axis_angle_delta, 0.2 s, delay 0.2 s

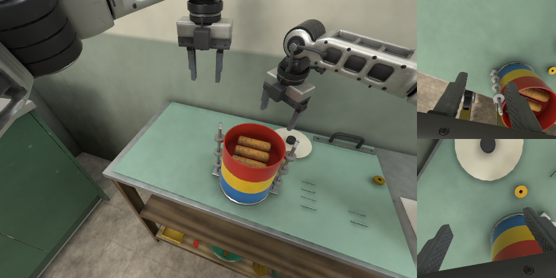R 538 -200 184, 9 -3 -100, -83 -55 -5, 94. L 553 6 299, 0 0 -100, -17 -98 0, 50. Base. Head 0 46. Camera 121 0 518, 69 0 -72, 0 -100 0

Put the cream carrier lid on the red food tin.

right position: 3.0 -6.3 -4.2; rotation: 0.12 0.12 -0.99 18.1
left position: 0.0 0.0 0.0
